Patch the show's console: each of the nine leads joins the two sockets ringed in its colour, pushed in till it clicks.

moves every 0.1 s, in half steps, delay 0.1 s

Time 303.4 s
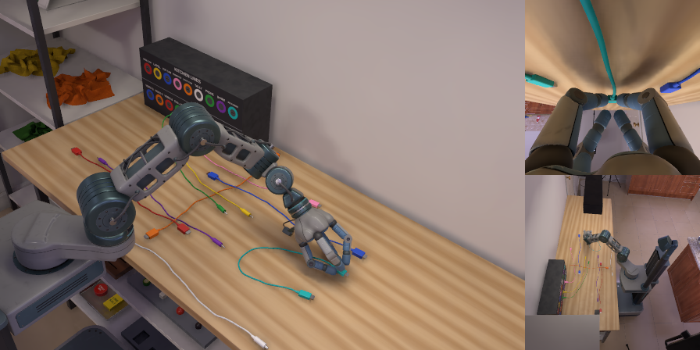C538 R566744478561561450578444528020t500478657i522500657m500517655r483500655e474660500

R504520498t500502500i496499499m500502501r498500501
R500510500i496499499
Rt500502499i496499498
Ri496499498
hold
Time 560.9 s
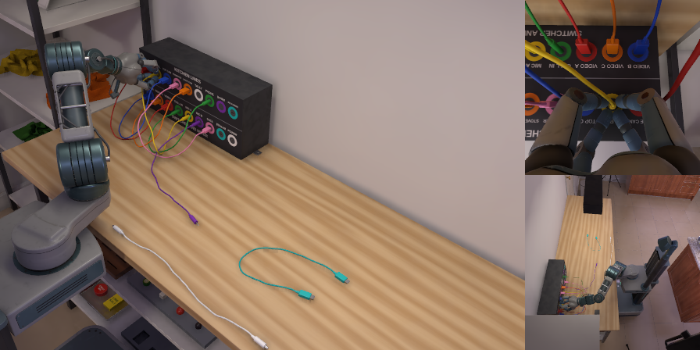C538 R420711662558546567467437571015t500479655i520500656m500514652r488500652e387652558

Rt500498501i503500501m500505502r494500502
Rt500497502i503500502m500508504r491500504
R500500500t500496501i504500501m500509504r490500504
Rt500497501i503500501m500508504r492500504
R498496496m500509504r492500504
R495490490499500502500m500509503r492500503
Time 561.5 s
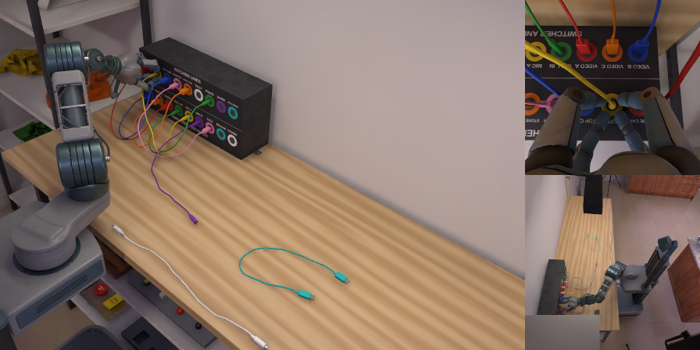C538 R419711662558546567467438571025t500475657i525500657m500519655r481500655e387652558

R485486482494500506500m500508502r492500502
R476486471488500509500m500503501r497500501
R471482456482502515500m500499500r501500500
R472480443480504518500
R485478425481508516500r501500500
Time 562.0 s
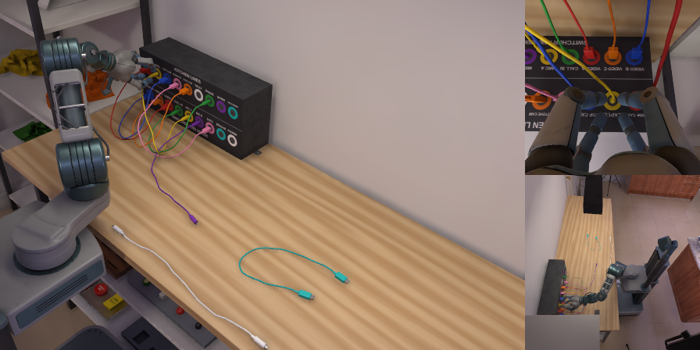C538 R415708657556552564470440575034t500474657i525500657m500528658r473500658e387647553

R497478409485512512500t500499500i501500500
R509476398490514508500r499500500
R516476393494516506500
R519476392495518504500
R519478392496518502500t500499500i501500500m500501500r499500500
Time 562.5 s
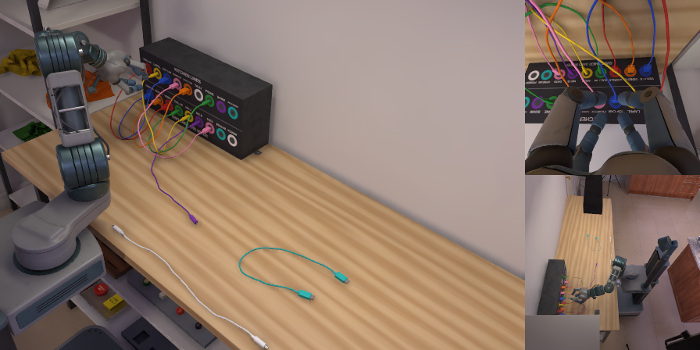C538 R413702631554566552485447584033t500474657i526500657m500526657r474500658e391637537

R524480393496518502500
R534482394498520503500
R550488399498522503500
R562496407496522502500
R574502417496522502500
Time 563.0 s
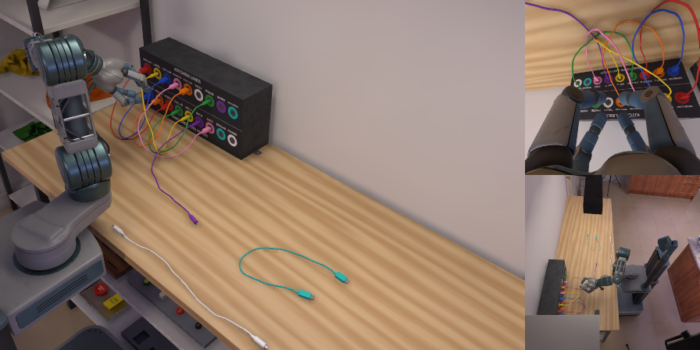C538 R420697603559569542500448586035t500473657i527500657m500527658r473500658e400633518

R583506422497522501500
R586510424497524501500
R586510428500524500500
R585508430500522500500
R586508428499522502500e536502456
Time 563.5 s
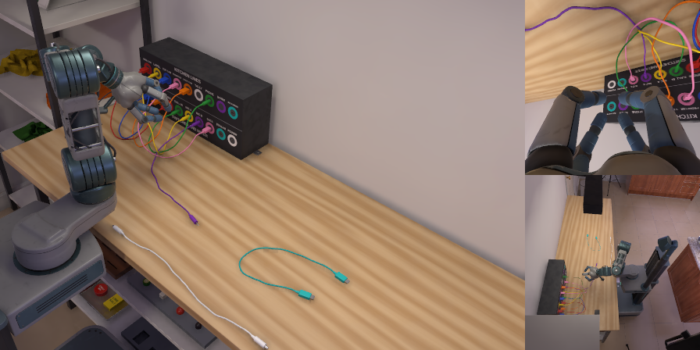C538 R439699584565570529516450585035t500473657i527500657m500527658r473500658e410633505

R586510428499522502500
R586510428498522499500
R583508429498520499500
R583508429499520502500
R584510427499522502500
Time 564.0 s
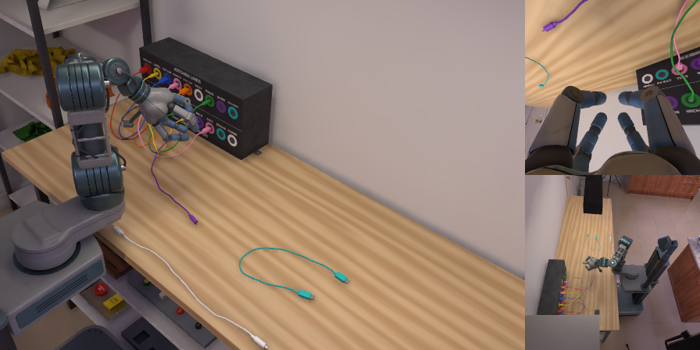C538 R464702562569570515534450580035t500473657i527500657m500527658r473500658e417633493

R583510429500522500500
R582510431500520500500
R584508427500520500500
R584508427500520500500
R583508429500520500500
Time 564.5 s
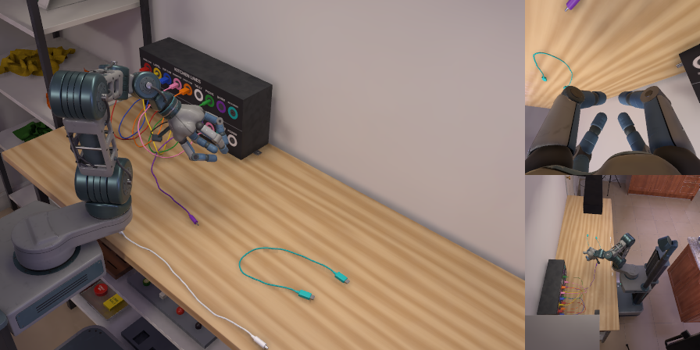C538 R486704542570571501549451572035t500473657i527500657m500527658r473500658e419633485

R583510429502522501500
R585510430502522501500
R584512432500520500500
R586516433500520500500
R586520436500522500500
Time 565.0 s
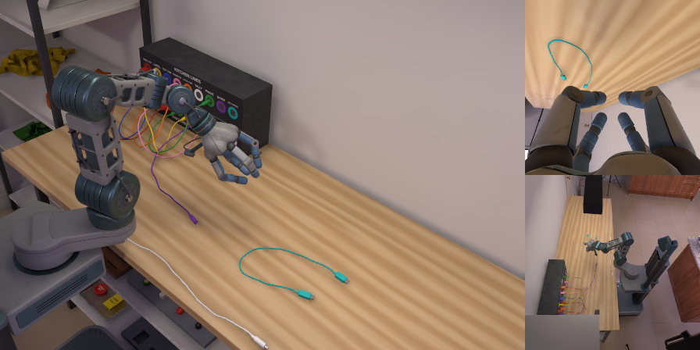C538 R509707522568572487563451560035t500473657i527500657m500527658r473500658e422632486

R586524436500522500500
R587530438500522500500e565512521
R586532440502524501500
R588532441502524501500
R587532443500522500500
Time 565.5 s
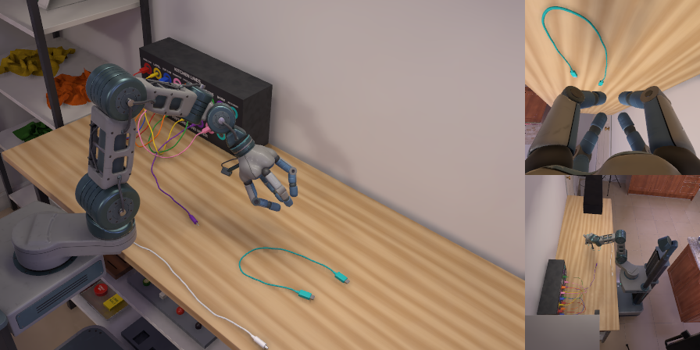C538 R531714504563573473575452545035t500473657i527500657m500527658r473500658e438635492

R587532443501522498500
R588532441501522498500
R588534441500522500500
R584536443500522500500
R571536452501518498500
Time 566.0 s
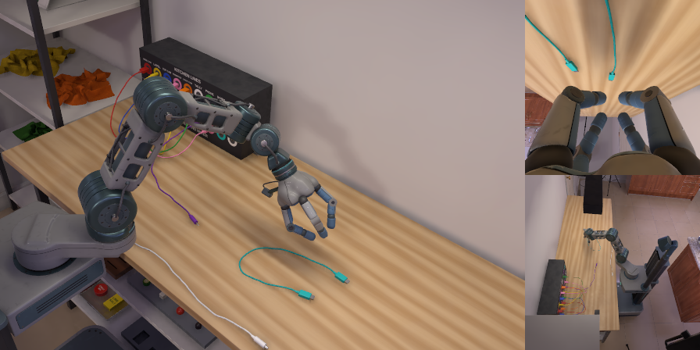C538 R554723487555574461584453528035t500473657i527500657m500527658r473500658e459644496

R556536466501512498500
R532532482500506500500
R515526495
R504514500499500497500
R502504501
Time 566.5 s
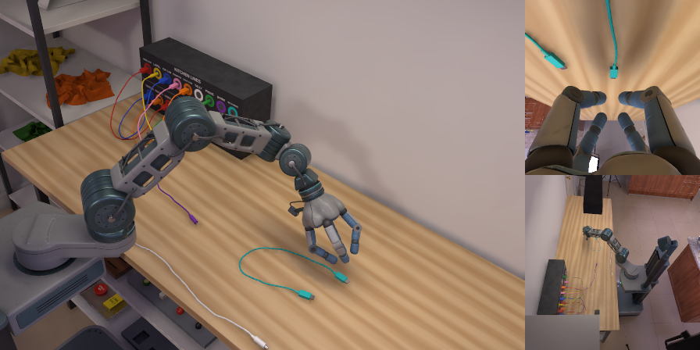C538 R567732477550574456586453519035t500473657i527500657m500527658r473500658e472655497

hold
hold
hold
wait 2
R500510500498500496500
R502520501493502493500
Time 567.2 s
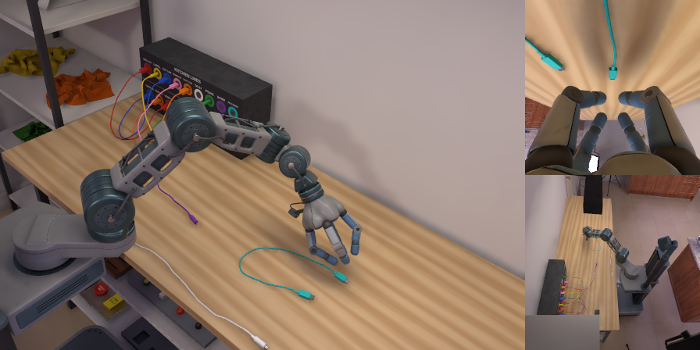C538 R567733478551574456586452519035t500473657i527500657m500527658r473500658e472655497

R502532501488504488500
R503540502486506484500
R501548498488504485500
R502550501492502490500
R499540502
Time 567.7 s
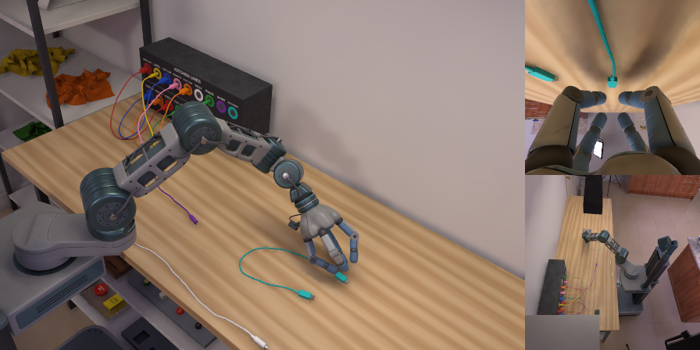C538 R568741477556564447581446521035t500473657i527500657m500527658r473500658e476662503

R499524502
R498512499
hold
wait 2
Rt500499501i501500501
hold
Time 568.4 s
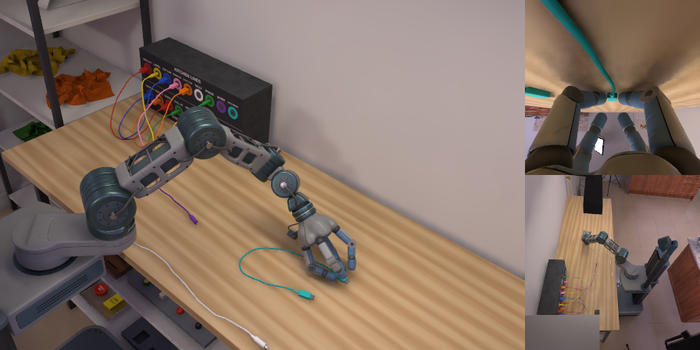C538 R567747477557562446580444521035t500473657i527500657m500527658r473500658e478665505

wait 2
R501504498
Rt500505501i495500501m500494500r506500500
R501506498t500512500i488500500m500488500r512500500
Rt500511500m500488500r512500500
Rt500501498i497500498m500499498r502500498
Rt500502496i495500495m500500497r500500497
hold
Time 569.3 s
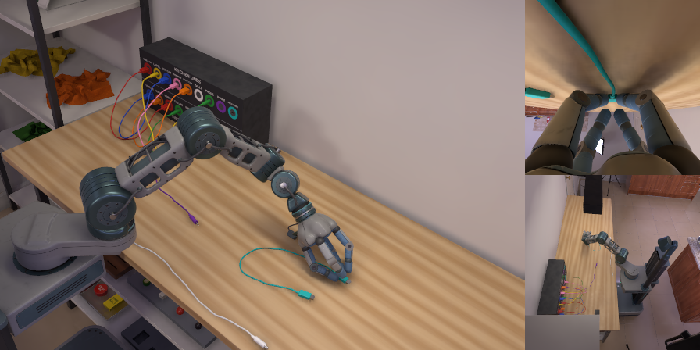C538 R568747477557562446580444521019t500478659i522500659m500517657r483500657e478666505

R500504500
R500504500i495500498
Rt500502499i496500498m500501500r499500500
hold
hold
hold
Rr501500500
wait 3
R500496500
R500486500
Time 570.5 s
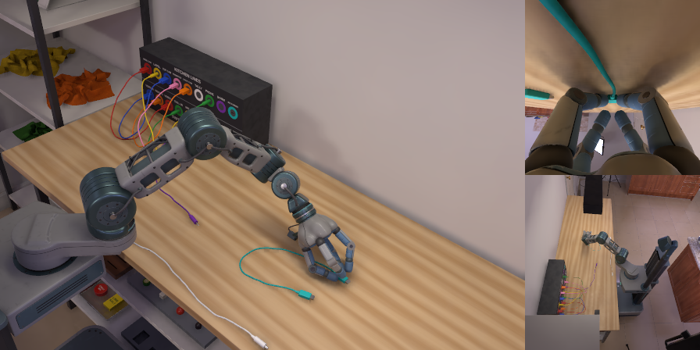C538 R568748477557562446580444521022t500478656i522500656m500519655r482500655e478666504

R500468500i496500499r499500500
R499452502t500501500i498500500m500502501r497500501
R493440507500494500500i497500499
R487432518498486499500
R475436534500476500500
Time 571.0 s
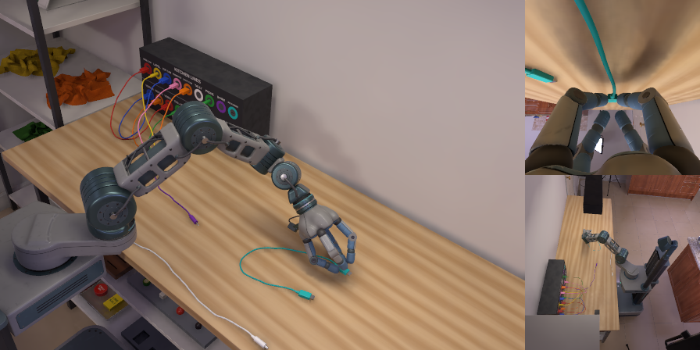C538 R567739478558562447580445523024t500477657i523500657m500520656r480500656e474660503

R465448546500468500500
R458462549500464500500e440444468
R459470552500462500500e443454463
R460472550500462500500
R460472550500462500500t500504499i496500499m500498500r502500500
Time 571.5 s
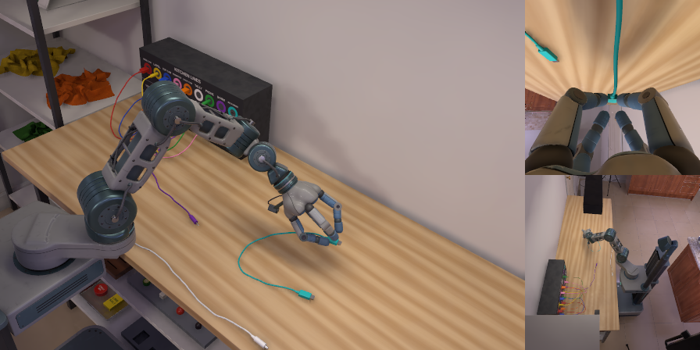C538 R559726490571561466570444545025t500477657i523500657m500520656r480500656e459645497

R459472552501462503500i495500498m500498499r503500499
R460472550501462503500r502500499
R461472551500462500500
R461472551500462500500t500504498i494500498m500499499r501500499
R461472551502462501500m500499500
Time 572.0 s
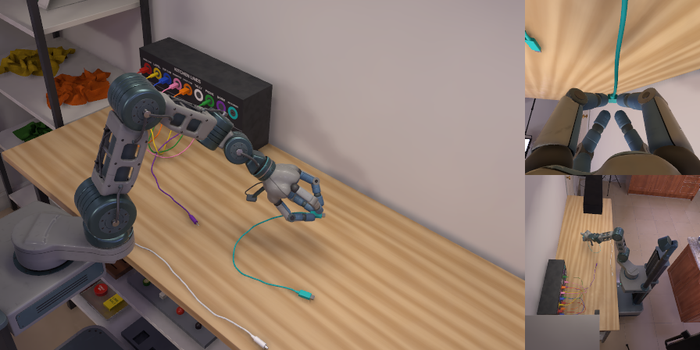C538 R548718505579561492550444567022t500477657i523500657m500518655r482500655e445637487

R461472551502462501500
R461472551500462500500
R461472551500462500500
R461472551501462503500
R463472553501462503500t500503499i495500498m500501500r499500501
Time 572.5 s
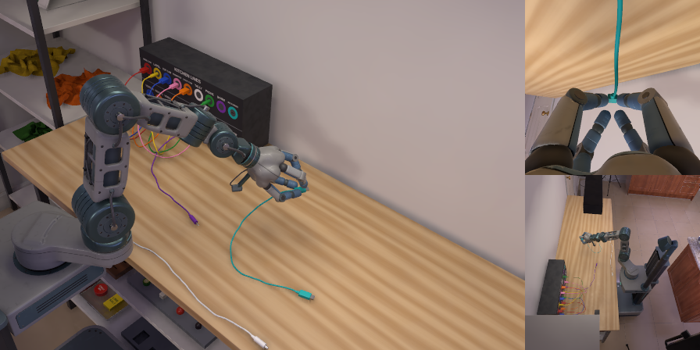C538 R538711520577561520524444580020t500478657i522500657m500517655r483500654e435633477

R464470555500462500500i494500498m500500499r500500501
R466472556500462500500
R466472556500462500500r501500500
R467472557502462501500
R469472558502460501500t500503499i496500498m500501501r499500500
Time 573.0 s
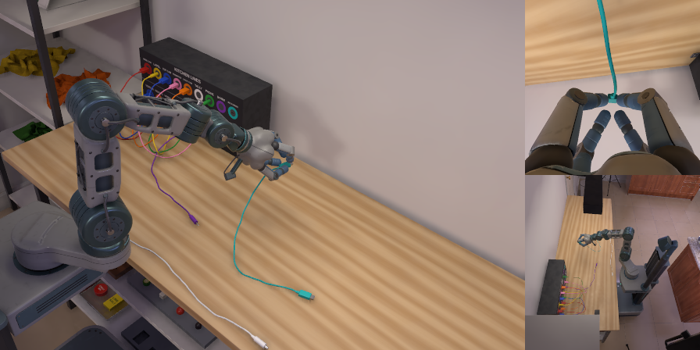C538 R529704534567562542499445583021t500478657i522500657m500517654r482500655e430633471

R469472558500460500500t500502499m500502501r498500500
R467472557500462500500t500503499m500501501r499500500
R466472559502462501500i495500498
R469472558502462501500t500504498m500499500r501500499
R469472558500462500500
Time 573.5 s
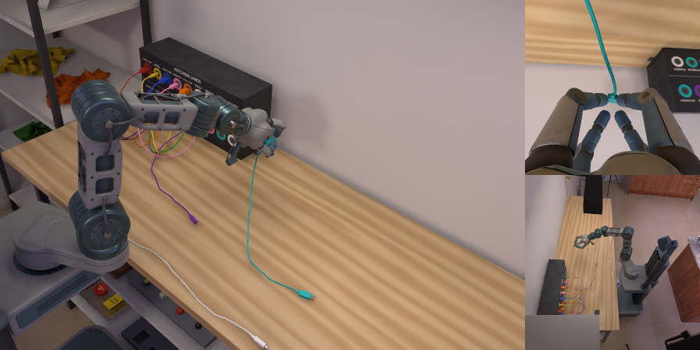C538 R519695552545562564467445576022t500477657i522500657m500519655r482500655e434633471

R469474558500462500500
R468472560502462501500t500502499i497500499m500502501r498500501
R468472560502462501500i496500498m500501500r499500501
R467472562500462500500r498500501
R468474565500462500500i497500499m500501501
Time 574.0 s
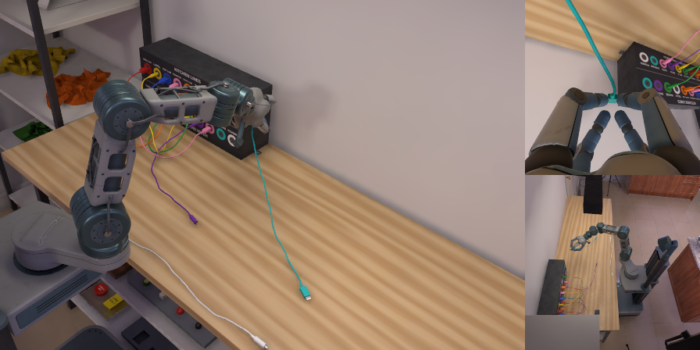C538 R510688568521562576443445561022t500477657i522500657m500519655r481500655e443636477

R469476570502462501500
R472484577502466501500
R473494582502472501500
R480506579500482500500
R489516571
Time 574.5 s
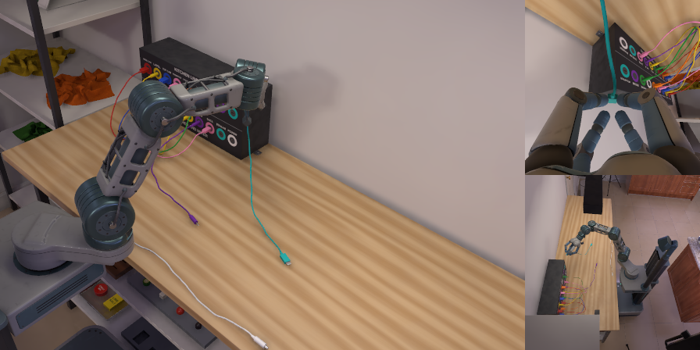C538 R502683585497562578428445541023t500477657i523500657m500520656r481500655e457643492

R493520557
R497522543
R499522525
R498522511503500499500
R500516500504500500500
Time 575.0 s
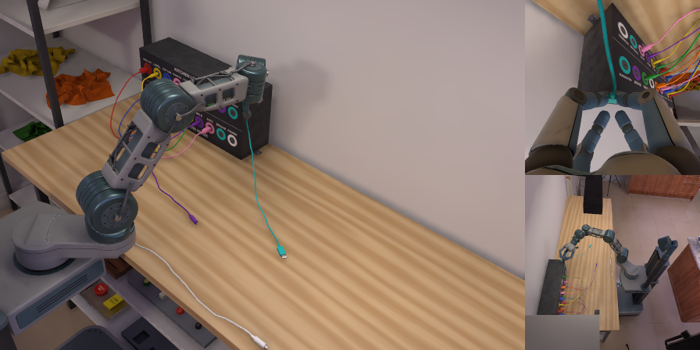C538 R499688601493562578426445537023t500477657i523500657m500520656r480500655e460647502

R501510498504500500500
R500510500494500499500
R502510501487500499500
R502512501497500501500
R502514497510502504500t500501500i496499498m500499499r501500500
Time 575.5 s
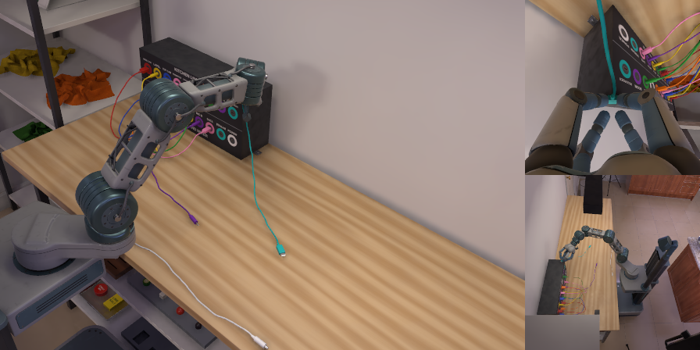C538 R499691602493563577425446538023t500478656i522500657m500520656r480500655e460647502

R501512498502502501500t500502500i495499498
R502510501487500499500m500498499r502500500
R501510503496500500500t500503499r502500499e504508500
R501510498511500502500i495499498
R500510496503500502500
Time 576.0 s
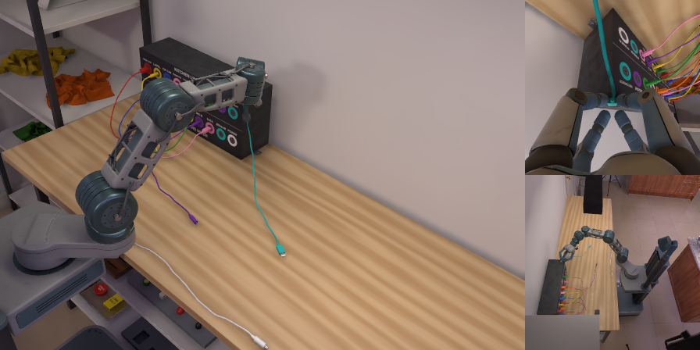C538 R499692602493564576425446539022t500478657i522500656m500518655r482500655e460647502

R502510501490500501500
R501508503493500500500
R500508500502500501500
hold
R500508500502500501500
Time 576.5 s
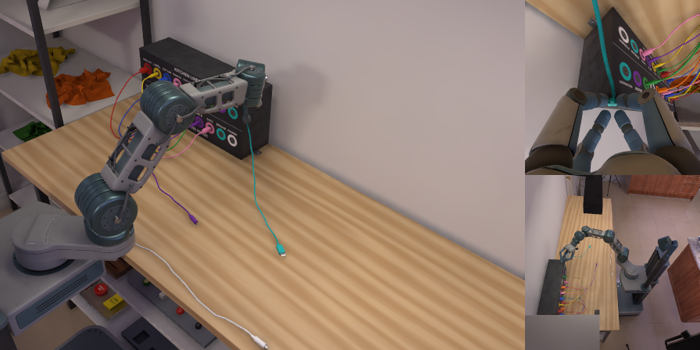C538 R499692601493562578425445537021t500478657i521500656m500518655r483500654e460648501

hold
hold
R502508501497500501500
R502506501495500501500
R502504501495500501500i496499499
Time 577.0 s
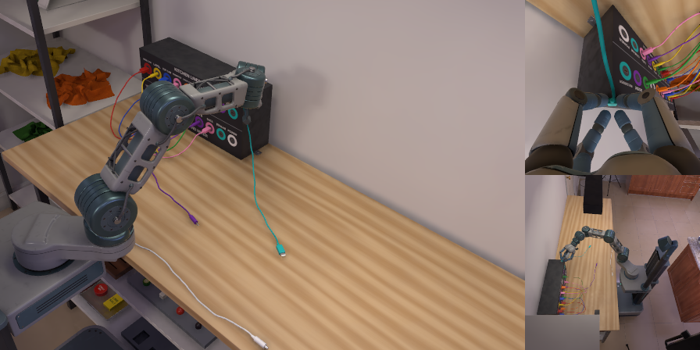C538 R499692601493561579425445537021t500478657i521500656m500518655r483500654e460648501

R502502501496500500500
Ri496499499
Ri495499498
Ri495499498
Ri495499498
Ri495499498
Ri495499498
Rt500505498i492499497m500497498r503500499
R501500498t500512494i483499492m500487493r512500494
R501496498t500518491i473499485m500478487r521500488
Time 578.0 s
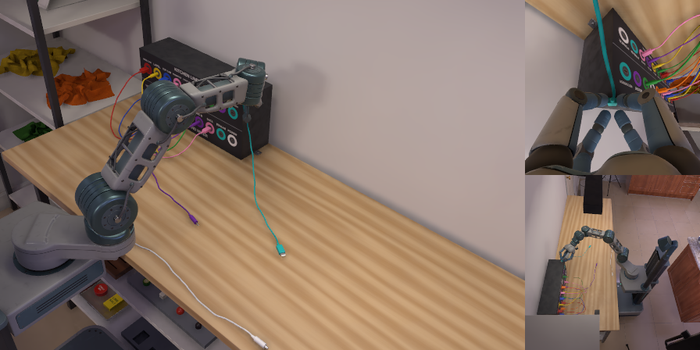C538 R499692602493564577425446538021t500478657i522500657m500518655r483500654e460648502

R502490497t500517491i476499486m500484490r515500490
R499486495500502500500t500510495i485498492m500497498r503500498
R490486482500508500500t500507497i489498495m500501501r499500501
R479488466500514500500i489498495
R465492450500522500500i489498495
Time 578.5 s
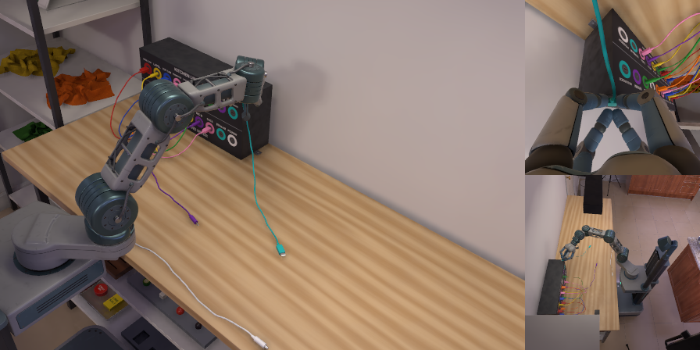C538 R499690600495564577427446540014t500478656i521500656m500511652r489500652e458646500

R457502443500530500500t500509496i487498494m500497498r503500498
R446524450497534501500t500511495i484498492m500494496r506500496
R437546461497536501500t500513494i481498490m500491495r509500495
R434570481497536501500t500515493i478498488m500489494r511500494
R438586495497534501500t500517491i475498486m500487492r513500492
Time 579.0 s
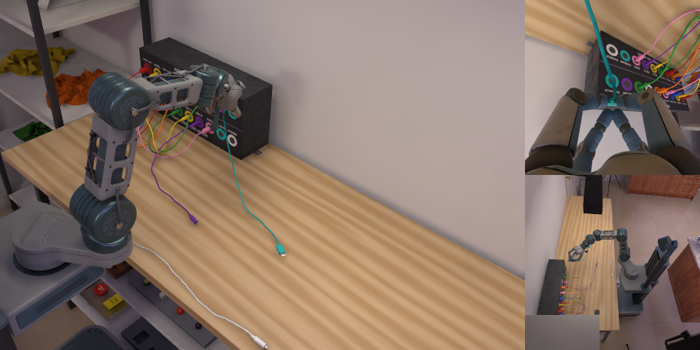C538 R489692589513564576438445556013t500478656i521500656m500511651r490500652e436635483

R442596511497534501500t500518490i473498484m500485490r515500490
R447598521497534501500i473498483
R452598532497534501500i473498484
R462596540497534501500i473498484
R474588547498532499500i473498484
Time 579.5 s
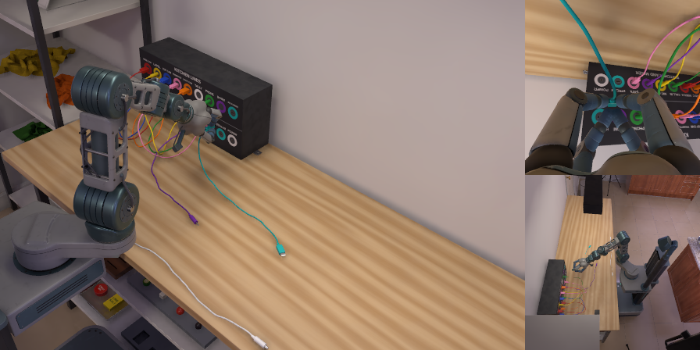C538 R473717591537564567461445574011t500479656i520500656m500509651r491500651e429634492

R485576552498526499500i473498484
R506554551498518499500i473498484e494534595
R522534549500510500500e505528564
R526518535
R518510528
